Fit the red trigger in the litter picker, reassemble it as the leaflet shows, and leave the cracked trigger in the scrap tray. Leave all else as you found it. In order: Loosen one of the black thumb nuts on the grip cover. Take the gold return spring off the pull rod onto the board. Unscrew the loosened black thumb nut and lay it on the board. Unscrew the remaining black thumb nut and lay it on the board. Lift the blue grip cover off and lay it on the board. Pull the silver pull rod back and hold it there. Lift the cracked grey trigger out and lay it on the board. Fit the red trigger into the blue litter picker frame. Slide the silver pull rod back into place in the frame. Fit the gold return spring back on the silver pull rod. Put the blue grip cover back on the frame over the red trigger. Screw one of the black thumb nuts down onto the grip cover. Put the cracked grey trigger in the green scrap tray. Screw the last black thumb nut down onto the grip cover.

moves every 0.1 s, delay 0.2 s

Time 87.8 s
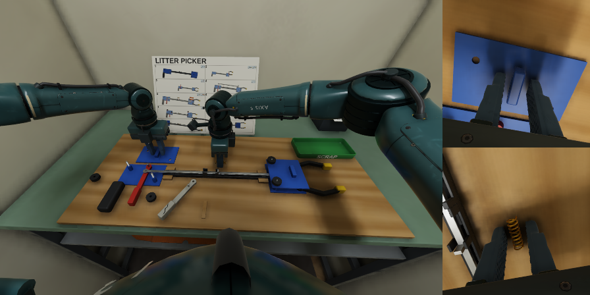C542 R496605346500600501503499600023e559529310 L439603356499600502600501496026e394528298 E502543

hold
hold
hold
hold
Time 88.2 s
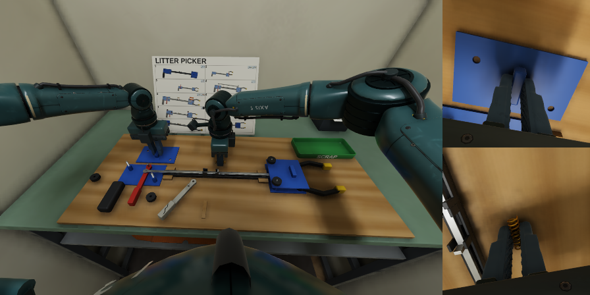C542 R496605346500600501503499600010e559529310 L439603356499600502600501496012e394528298 E502543

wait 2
R500487500 L500486500
R499475498 L500472499e498486496
R494474489 L499465496e496482493
R488482478 L497469489
